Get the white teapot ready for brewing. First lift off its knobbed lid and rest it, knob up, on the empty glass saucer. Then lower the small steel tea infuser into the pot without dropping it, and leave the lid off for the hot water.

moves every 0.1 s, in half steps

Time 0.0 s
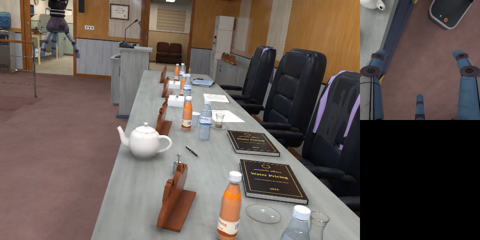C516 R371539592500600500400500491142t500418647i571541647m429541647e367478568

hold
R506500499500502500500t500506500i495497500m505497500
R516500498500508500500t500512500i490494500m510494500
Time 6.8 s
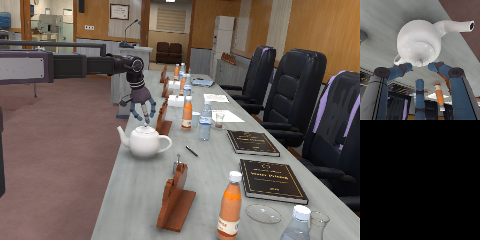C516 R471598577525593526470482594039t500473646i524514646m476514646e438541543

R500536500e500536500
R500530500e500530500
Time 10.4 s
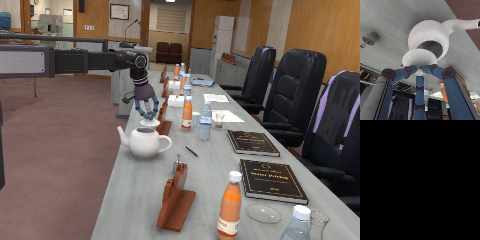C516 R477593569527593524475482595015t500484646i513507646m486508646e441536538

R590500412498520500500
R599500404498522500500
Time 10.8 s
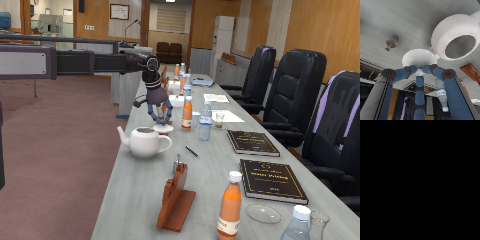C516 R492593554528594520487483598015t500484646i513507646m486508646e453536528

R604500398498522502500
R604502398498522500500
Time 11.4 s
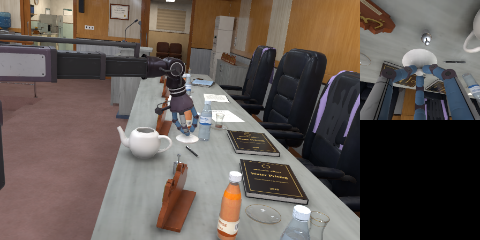C516 R517593529530594514505484599015t500484646i513507646m486508646e474535511

R604500398500520500500
R604502398500520500500
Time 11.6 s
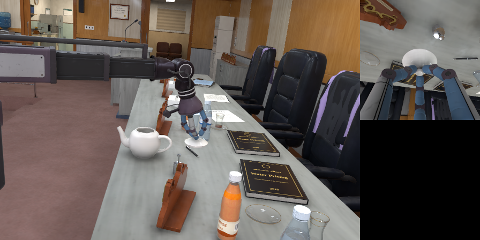C516 R525593521531594513510484598015t500484646i513507646m486508646e481535505

R604502398500520500500
R604502398498520502500
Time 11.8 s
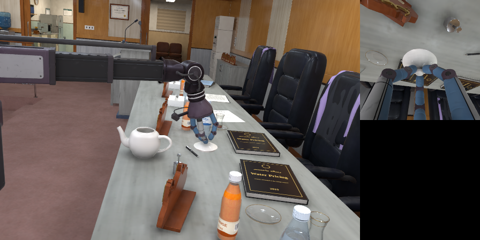C516 R534594513531594511516483597015t500484646i513507646m486508646e489536499

R604500398498520502500
R604500400498518502500
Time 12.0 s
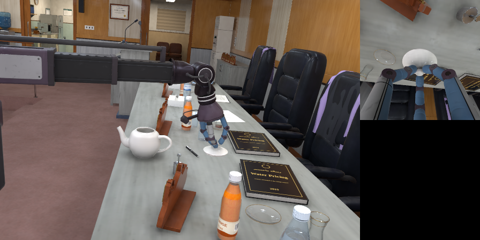C516 R542594505531595509521484596015t500484646i513507646m486508646e497536493

R604500400498518500500
R604500400498516500500
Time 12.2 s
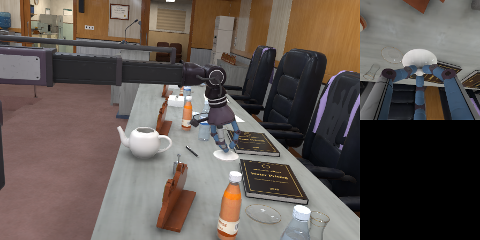C516 R550594497531595507526484595015t500484646i513507646m486508646e505536488

R604500398500516500500
R604500398500516502500
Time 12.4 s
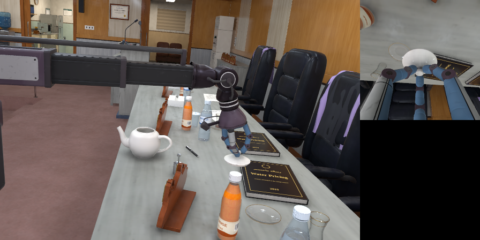C516 R558594488531595506530484594015t500484646i513507646m486508646e513536482

R604502400500516502500
R595500407498514502500
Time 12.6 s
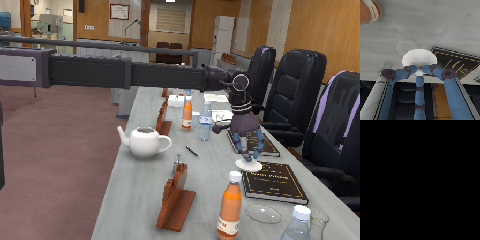C516 R566594480530595505534484593015t500484646i513507646m486508646e521536475

R585500419498512500500
R564500438500510500500
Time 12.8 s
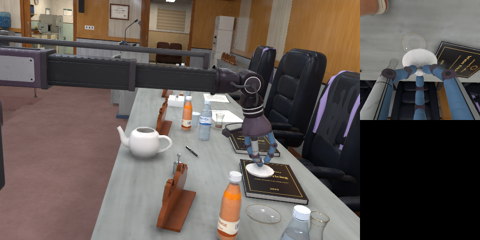C516 R573594474530595503537485592015t500484646i513507646m486508646e528536470

R548500452
R526500474500504500500
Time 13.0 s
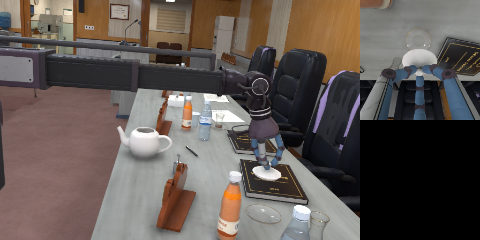C516 R577594470530595503539485591015t500484646i513507646m486508646e533536466

R514500486
hold
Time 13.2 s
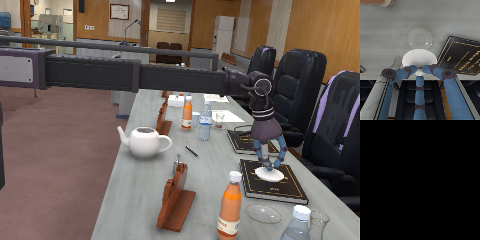C516 R578594469530595503539485591015t500484646i513507646m486508646e534536465

hold
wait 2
R498508500e498508500
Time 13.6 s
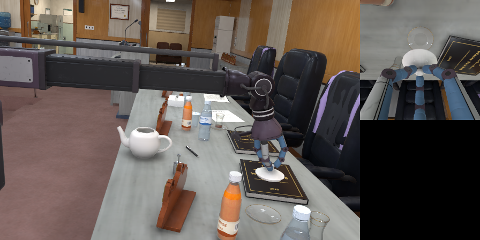C516 R578594469530595503539485591015t500484646i513507646m486508646e534536465

R498520500e498522500
R500538500e500538500
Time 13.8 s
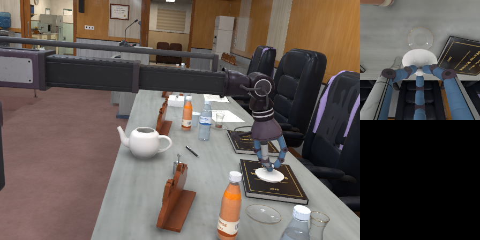C516 R578595469530595503539485591015t500484646i513507646m486508646e534536465

R500556500e504550501
R500570500i490495495m509493495e506558501
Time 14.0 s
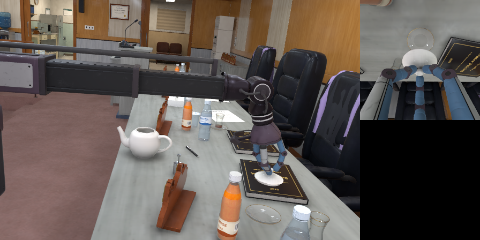C516 R578599469530595503539485591015t500484646i513507646m486508646e534540465

R500574500e506560501
R500574500e504562501
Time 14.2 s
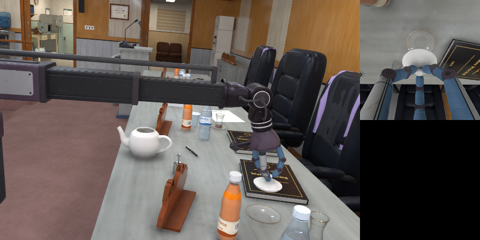C516 R578604469529596503539486591015t500484646i513507646m486507646e535545465

R500572500e502562502
R500572500e500562500
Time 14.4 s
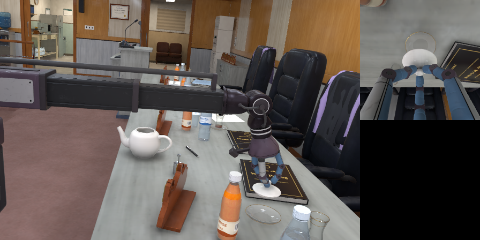C516 R578609469529596503539486591015t500484646i513507646m486507646e535550465

R500572500e500562500
R500572500e500562500
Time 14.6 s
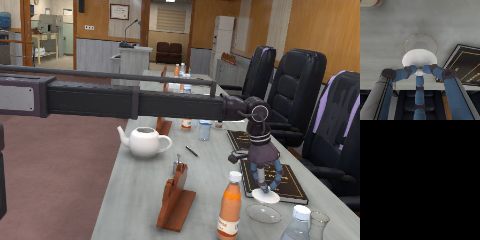C516 R578614469529596503539486591015t500484646i513507646m486507646e535555465

R498568500e498562500
R498560500e494562499
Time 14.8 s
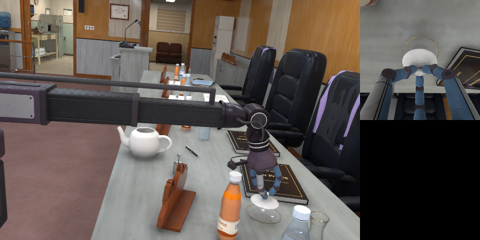C516 R578619469529596503539486591015t500484646i513507646m486507646e535560465

R498544500e494548499
R500526500e496528501
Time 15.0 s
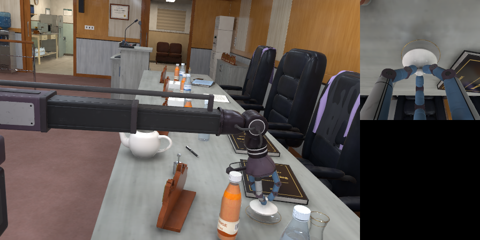C516 R578623469530595503539485591015t500484646i513507646m486507646e534565465

hold
hold
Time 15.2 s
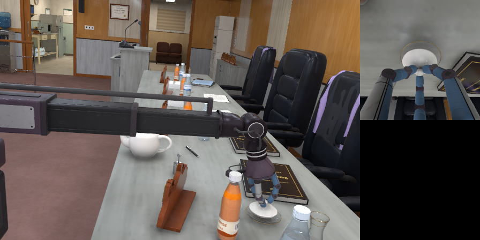C516 R578625469530595503539485591015t500484646i513507646m486507646e534566465

hold
R502500502
R505500503
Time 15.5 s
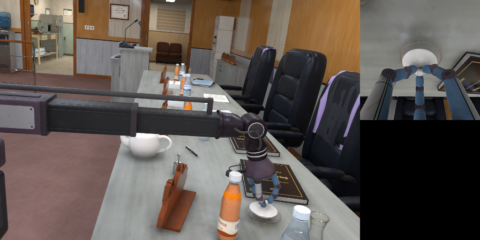C516 R578625469530595503539485591015t500484646i513507646m486507646e534566465

hold
hold
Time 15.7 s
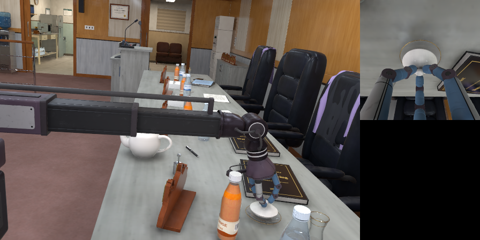C516 R578625469530595503539485591015t500484646i513507646m486507646e535566465

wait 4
R500504500
R500506500
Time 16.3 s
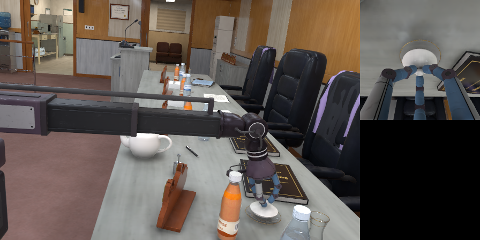C516 R578625469530595503539485591015t500484646i513507646m486507646e535566465

R500510500
R500510500
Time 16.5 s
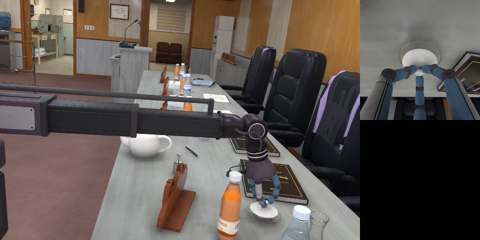C516 R578626469530595503539485591015t500484646i513507646m486507646e535567465

R500510500
R500510500
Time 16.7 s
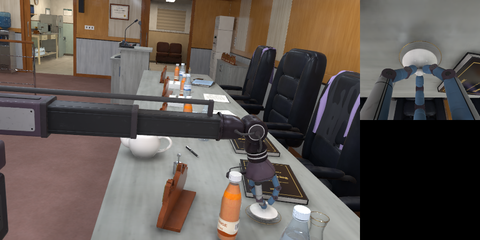C516 R578626469530595503539485591015t500484646i513507646m486507646e535568465

R500510500
R500508500
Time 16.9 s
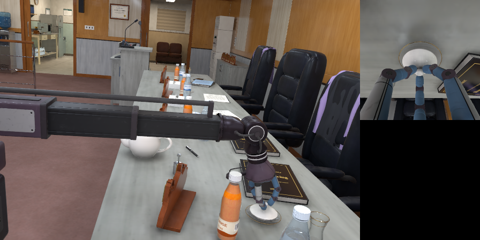C516 R578627469530595503539485591015t500484646i513507646m486507646e535569465

hold
hold
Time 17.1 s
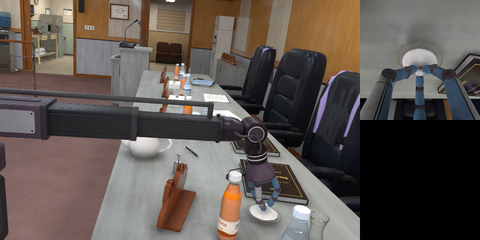C516 R578628469530595503539485591015t500484646i513507646m486507646e535569465

hold
R500502500t500505498i494496497m506496497
Rt500501499i499499499m501499499
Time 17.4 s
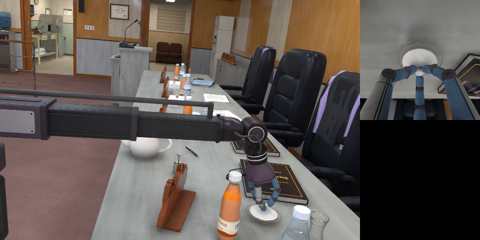C516 R579628469530595503539485591016t500483646i514507646m486507646e535569465

Rt500499500i501500500m499500500
Rt500499500i501501500m499501500
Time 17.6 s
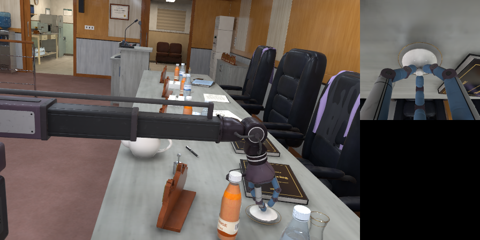C516 R579628469530595503539485591018t500482646i515508646m485508647e535569465

Rt500498500i501501500m498501500
Rt500497500i502501500m498501500
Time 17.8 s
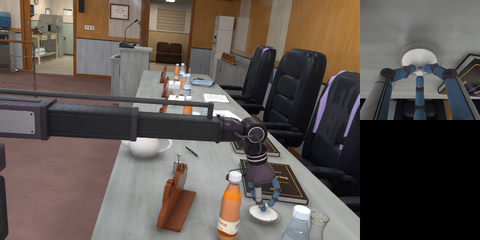C516 R579628469530595503539485591020t500481646i515508646m484509646e535569465

Rt500495500i505503500m496502500
Rm496502500
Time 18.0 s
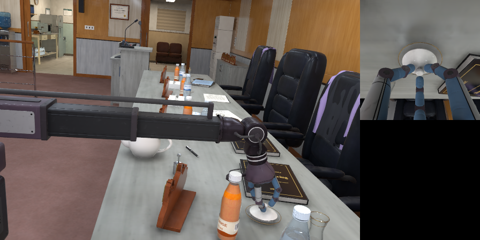C516 R579628469530595503539485591026t500478646i518510646m482510646e535569465

Rm497502500
hold
Ri501501500
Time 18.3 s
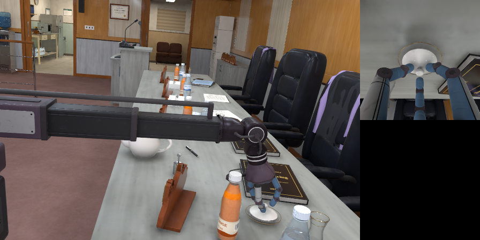C516 R579628469530595503539485591030t500477646i520511647m480511647e535569465

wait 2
R498498500
R498488500e498488500
